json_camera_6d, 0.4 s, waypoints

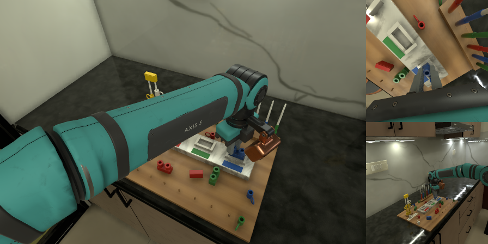R 150 76 623, 8 68 72, 80 -47 36, 17. Camera 587, -6 -69 -72
{"arm": {"position": [0.150, 0.076, 0.623], "rotation": [-0.589, -0.555, 0.587, 0.804, -0.473, 0.360], "gripper": 0.017}}

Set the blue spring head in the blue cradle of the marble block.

{"arm": {"position": [0.150, 0.080, 0.631], "rotation": [-0.587, -0.560, 0.585, 0.807, -0.460, 0.369], "gripper": 0.000}}
